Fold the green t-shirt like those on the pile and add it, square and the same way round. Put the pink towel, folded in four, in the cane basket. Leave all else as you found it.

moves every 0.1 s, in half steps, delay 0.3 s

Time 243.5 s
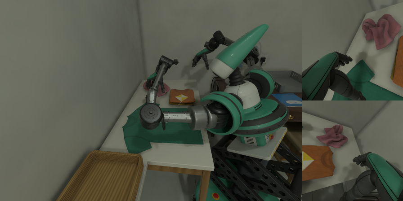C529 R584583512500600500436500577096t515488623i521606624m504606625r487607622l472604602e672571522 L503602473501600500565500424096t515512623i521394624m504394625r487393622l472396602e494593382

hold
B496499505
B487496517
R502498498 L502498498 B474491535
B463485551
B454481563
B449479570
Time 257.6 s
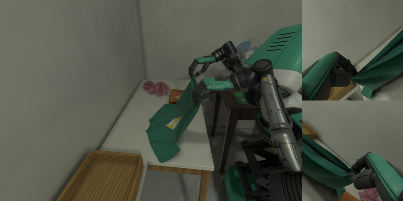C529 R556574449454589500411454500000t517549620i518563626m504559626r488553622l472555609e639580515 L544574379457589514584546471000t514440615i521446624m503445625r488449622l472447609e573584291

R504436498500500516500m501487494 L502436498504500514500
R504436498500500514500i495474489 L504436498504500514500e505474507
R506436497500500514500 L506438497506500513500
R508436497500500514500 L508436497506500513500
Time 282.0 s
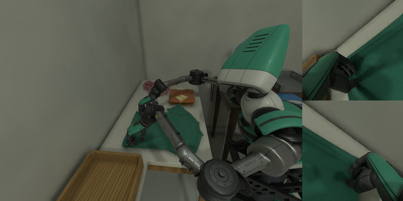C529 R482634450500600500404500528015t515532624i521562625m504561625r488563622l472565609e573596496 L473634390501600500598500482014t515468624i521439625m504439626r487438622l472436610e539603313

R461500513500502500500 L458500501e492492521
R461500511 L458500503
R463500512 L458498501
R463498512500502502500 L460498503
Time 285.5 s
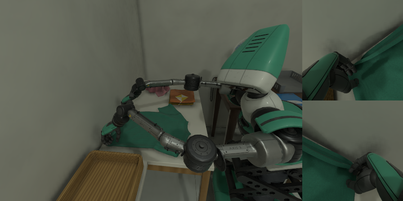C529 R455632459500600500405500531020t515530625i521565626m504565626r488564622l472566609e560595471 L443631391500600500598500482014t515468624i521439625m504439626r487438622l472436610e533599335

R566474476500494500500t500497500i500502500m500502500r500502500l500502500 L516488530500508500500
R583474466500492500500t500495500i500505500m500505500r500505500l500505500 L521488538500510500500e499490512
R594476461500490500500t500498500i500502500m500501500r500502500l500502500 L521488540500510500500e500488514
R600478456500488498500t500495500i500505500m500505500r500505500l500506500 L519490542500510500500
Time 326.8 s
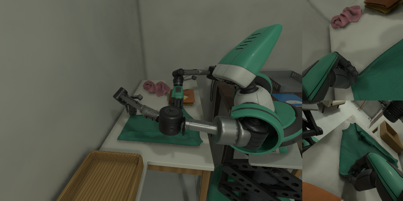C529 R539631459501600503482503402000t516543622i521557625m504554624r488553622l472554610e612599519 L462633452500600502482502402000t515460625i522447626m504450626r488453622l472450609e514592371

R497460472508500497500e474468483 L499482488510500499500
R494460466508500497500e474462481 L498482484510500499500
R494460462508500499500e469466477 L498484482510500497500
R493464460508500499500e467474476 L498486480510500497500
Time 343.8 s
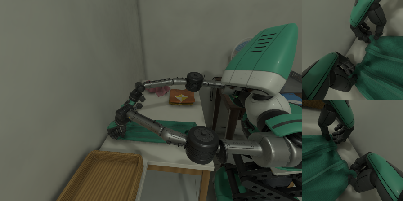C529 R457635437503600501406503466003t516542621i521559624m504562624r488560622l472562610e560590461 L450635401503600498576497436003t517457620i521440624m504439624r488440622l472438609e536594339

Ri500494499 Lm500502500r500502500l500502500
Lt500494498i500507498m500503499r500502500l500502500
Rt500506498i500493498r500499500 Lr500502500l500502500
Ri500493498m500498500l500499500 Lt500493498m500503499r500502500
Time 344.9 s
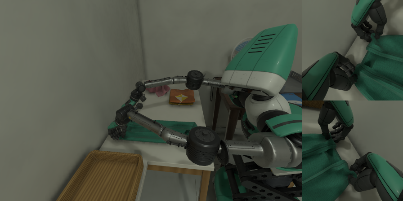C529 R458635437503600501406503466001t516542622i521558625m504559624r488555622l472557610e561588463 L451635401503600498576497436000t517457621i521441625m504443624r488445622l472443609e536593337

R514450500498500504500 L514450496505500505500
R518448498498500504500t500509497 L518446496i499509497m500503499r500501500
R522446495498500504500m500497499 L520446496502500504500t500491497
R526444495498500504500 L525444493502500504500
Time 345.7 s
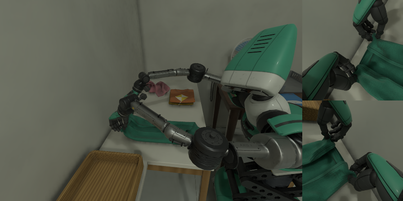C529 R463618437498600500406498466000t516542622i521558625m504558625r488553622l472556610e565580471 L456619399498600501576502436000t516457622i521442625m504444625r488447622l472445609e537587329

R543454493496500504500t501510496l500499500 L541454491502502504500t501490496
R545454493499500506500t501511496i500489496r500499500 L543456491504500504500e515478460
R549458492499500506500m501496498r500499500l500498500 L549458490505500505500
R553460490497500506500 L553460490505500505500r500501500
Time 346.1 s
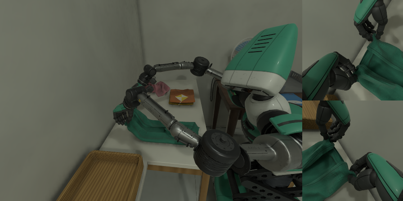C529 R470608435494600498406494467000t516543622i521558626m504557625r488552622l472555610e572572478 L464608398495600504576506435000t516457622i522442626m504445625r488448622l472446609e539583321

R555464490497500506500 L555464488505500505500i499510496
R555470490497498506500i499488496m500496498e544478531 L555472488504500504500
R555476492498498504500 L553476488504500504500
R551480492498500504500 L551480490504500504500
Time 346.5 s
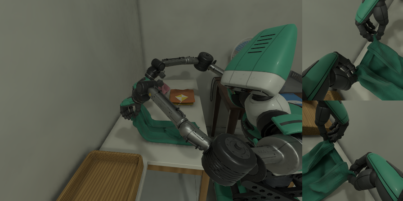C529 R480600433489599496406488467000t517543623i522558626m505557625r488552622l472553610e579567485 L473600396491599507576511436000t516457622i522442626m504445625r488448622l472446609e542579312

R543488493498500504500r500499500 L543488491504500504500
R532492494 L532492494
R518496496 L518496496
R508496499500500500500e503506506
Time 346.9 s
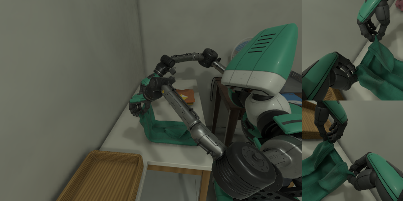C529 R491595432485599495407484467000t517542623i522558626m504557625r488551622l472553610e588563491 L484595394488599510575516436000t516457622i521442625m504445625r488449622l472446609e546578304

hold
L500498500
hold
hold
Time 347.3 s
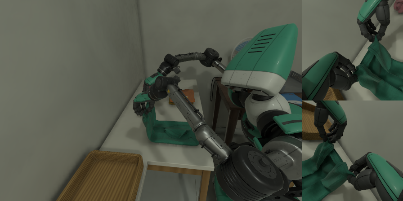C529 R494594431484598494407483467000t517542623i522558626m504557625r488551622l472553610e591563493 L487595394487599511575517436000t516457622i521442625m504445625r488449622l472446609e547579301

hold
hold
B497500500
B485500500
B469500500
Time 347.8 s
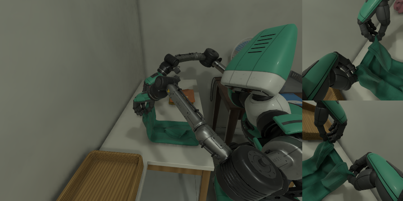C529 R494594431484598494407483467000t517542623i522558626m504557625r488551622l472553610e591564493 L487594394487599511575517436000t516457622i521442625m504445625r488449622l472446609e547579301

L510494497500500502500 B454500501
R514488496 B447501501
B449501500
B460501500
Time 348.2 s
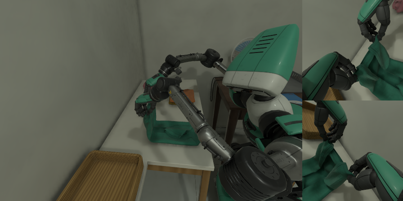C529 R498596430485599494407484467000t517542623i522558626m504557625r488551622l472553610e596564492 L491596393488599511575516436000t516457622i521442625m504445625r488449622l472446609e553579300

B477500500
hold
hold
hold
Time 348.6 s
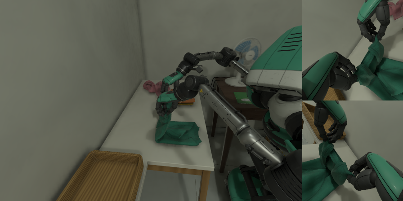C529 R520593425483598495408482466000t517542623i522558626m504557625r488551622l472553610e615564488 L513594388486598511575518436000t516457622i521442625m504445625r488449622l472446609e572579296

hold
L506492499
hold
hold
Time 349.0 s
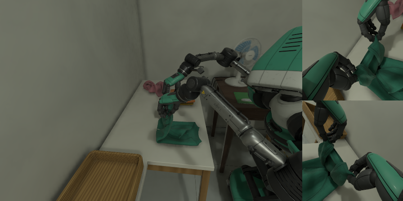C529 R520595426484599494407483466000t517542623i522558626m504557625r488551622l472553610e617564488 L513595388487599511575517436000t516457622i521442625m504445625r488449622l472446609e574579295

hold
hold
hold
hold
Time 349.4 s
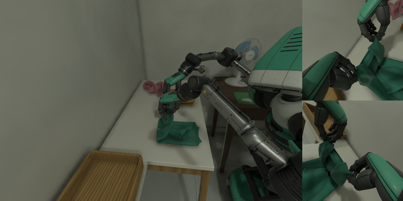C529 R521594425484598494407483466000t517542623i522558626m504557625r488551622l472553610e617564488 L514594388487599511575517436000t516457622i521442625m504445625r488449622l472446609e574579295

R510504499500500502500 L510504499502500502500
R520512498498500504500e512514519 L522510495502500504500
R534518496497500506500e520524530 L536518494505500505500
R542524497497500508500e526524533 L543524493507500507500
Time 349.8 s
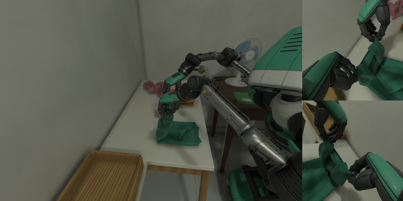C529 R521594425484599494407483466000t517542623i522558626m504557625r488551622l472553610e617564488 L514594388487599511575517436000t516457622i521442625m504445625r488449622l472446609e574579295

R548530494497500508500 L545532493507500507500
R548536494495500511500 L547536490507500507500
R545540493495500511500 L545540491507500507500
R543544493495500511500 L543542491509500509500
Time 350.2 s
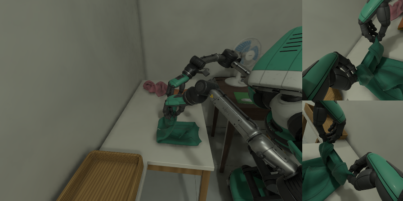C529 R526598425480598493408478467000t517542623i522558626m504557625r488551622l472553610e621567493 L519598387483598514575522437000t516457622i521442625m504445625r488449622l472446609e577581290

R543548491497500508500 L543548491507502509500
R541550491497500508500 L541550489507502507500
R538552494497500508500 L537552490507500507500
R534554494495500509500e522526520 L533552492507500505500
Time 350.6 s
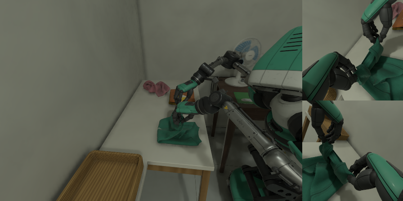C529 R535606423472596490410470468000t517542623i522558626m504557625r488551622l472553610e628572499 L528606386477595519573530439000t516457622i521442625m504445625r488449622l472446609e581586282

R530552495497500508500 L529552493507500505500
R528550495497500508500 L525548493507500505500
R524544495499500506500 L523544493505500505500e518514484
R520538496498500504500 L520538496502500504500
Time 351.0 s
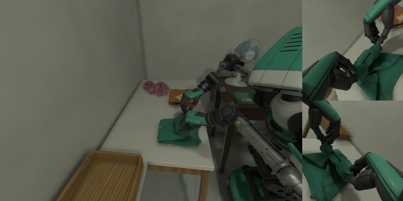C529 R542616422466593488412464469000t517542623i522558626m504557625r488551622l472553610e632578503 L536616384472593524571537440000t516457622i521442625m504445625r488449622l472446609e586592276

R512528499498500504500 L512528497502500504500
R508522497 L508522499
R504510500
L502502500
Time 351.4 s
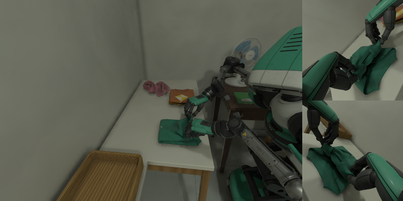C529 R547625421461591486414459469000t517543623i522558626m504557625r488551622l472553610e634583506 L540625383468591527570541441000t516457622i521442625m504445625r488449622l472446609e590595272

R502500500
hold
hold
R500498500
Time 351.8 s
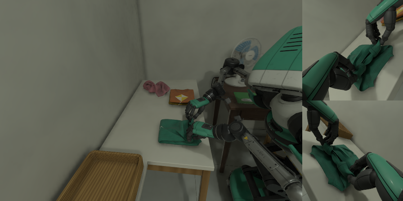C529 R548628420460591486415458469000t517543623i522558626m504557625r488551622l472553610e634585506 L541628383468591527569542441000t516456622i521442625m504445625r488449622l472446609e591597272

hold
L500500500
L500502500
hold
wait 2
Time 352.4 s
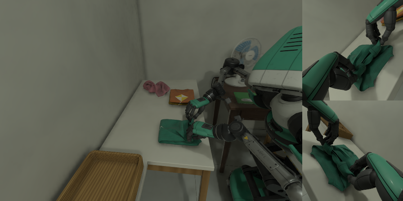C529 R548628420460591486415458469000t517543623i522558626m504557625r488551622l472553610e634585506 L541628383468591527569542441000t516456622i521442625m504445625r488449622l472446609e591597272

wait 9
R502500500
R504506504 L502504496
R509510507 L505510493i499510497
Rt500504498i499494497m500500499r500505500l500505500 L505508493t500497499i499505498m500499499r499495501l500496501
Rt499491501i499504499m500508500r499514501l500509500 Lt499510501i499495499m500491500r499488500l499491501
R500500500t498482502i499511500m500512501r500518500l500516500 Lt499519502i500489499m500486500r500485500l500484500
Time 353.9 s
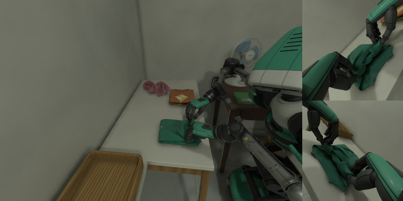C529 R549629421461591486415458469000t517543623i522558626m504557625r488551622l472553610e634585506 L541629383468591527569542441000t516457622i521442625m504445625r488449622l472446609e591597271

Rt499481502i500513500m500512501r500513500l500511500 Lt499520502i500488500l501489500
Rt499487501i500509500r500508499l501508500 Lt500513502r500490500l501493499
Rt500495500m500503500l501506499 Lt500505501l501495499
Rr500502500
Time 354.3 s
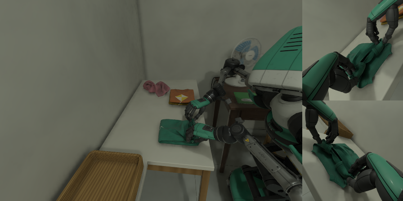C529 R549630421460591486415458469018t515532624i521564626m504566625r487565622l472564610e636586507 L542630382468591527569542441018t515468623i521435625m504435625r487437622l471435610e592597271

Lr500499500l500497500
hold
hold
L500500500
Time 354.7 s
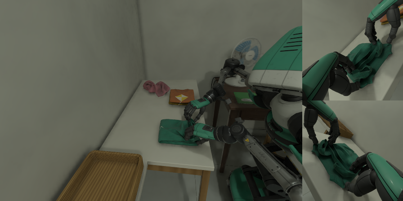C529 R549630421460591486415458469032t515523624i521570625m504570625r487570622l473572609e636586507 L542630382468591527569542441032t515477625i521430625m504430625r487429622l473428609e592597271

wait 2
R502498500502500498500t500499500i500501500r500501500l500501500 L502498500498500498500m500499500r500499500l500499500
R504496500503500492500t500498500i500502500m500502500r500503500l500503500 L504496500495500495500t500502500i500498500m500497500r500497500l500497500
R504492500504500485500i500502500 L504492500491500489500
R506488497506500481500t500497500i500502500m500503500r500503500 L504490500486500485500i500498500
R506486497508500479500t500497500i500503500m500503500r500503500l500503500 L506486501484500482500t500503500i500497500m500497500r500498500l500497500
R505486495509500477500e482460482 L508486503484500480500l500498500
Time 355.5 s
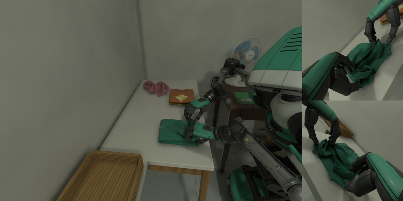C529 R550629421463592487414460469033t515523624i521571625m504571625r487571622l473573609e635585507 L542630382469592526570540441032t515477625i521429625m504429625r487428622l472427609e591597271

R503486494509500475500t500496500i500504500m500504500r500503500l500504500e475458475 L509484505482500480500t500504500i500496500m500496500r500496500l500496500
R503484492511500473500t500498500i500502500m500502500l500502500 L507486507482500480500t500502500i500498500m500498500r500498500l500498500
R503484490509500475500t500496500i500503500m500504500r500503500l500503500 L505484509482500480500t500504500i500496500m500496500r500496500l500496500
R503486488507500477500t500498500m500502500 L505486509484500482500t500502500i500498500m500498500r500498500l500498500
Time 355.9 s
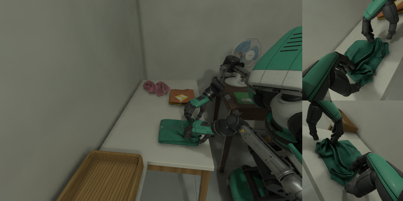C529 R551627421476597491409475467040t515520624i521574625m504574625r487575622l473577609e632579504 L544627382481597517574525437039t515480625i521426625m504426625r487425622l472423609e587593275

R501490490506500481500t500497500i500503500m500503500r500503500l500503500 L505488509486500485500t500504500i500497500m500497500r500497500l500497500
R499490492505500487500 L505492507491500489500
R500494496503500494500
L502498502498500498500
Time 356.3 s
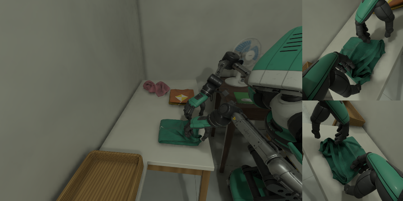C529 R552625419494600498406493466047t515516624i521577625m504578626r487578622l473580609e627572499 L545625383495600505576507435046t515483625i521422625m504422625r487422622l472420609e581588281

L500498500
Le502492500
hold
hold
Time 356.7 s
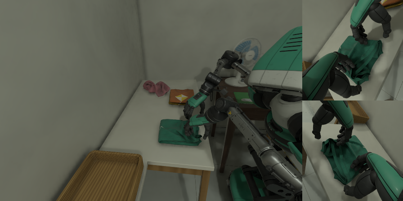C529 R552623418500600500406500466050t515515624i521579625m504580626r487580622l473582609e624570496 L546624384500600500576500435050t515486625i521421625m504421625r487420622l472418609e579587284

hold
hold
hold
L494500503
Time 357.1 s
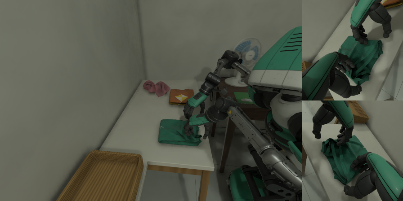C529 R552624418500600500406500466050t515515624i521579625m504580626r487580622l473582609e624570497 L546624384500600500576500435050t515486625i521421625m504420625r487420622l472418609e579586284

L488500503
R500502500 L481500506
R500504500 L477500507
R500506500 L477502507
R500508500 L480504504
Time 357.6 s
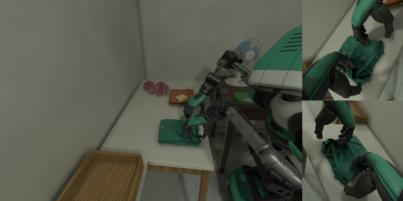C529 R552624418500600500406500466050t515515624i521579625m504580626r487580622l473582609e624570497 L545624385500600500576500435050t515486625i521421625m504420625r487420622l472418609e579586285

R498512500500500502500 L488512503
R498516500498500504500 L492520503
R500518500496500504500 L498524500
R502516500497500506500 L504522500
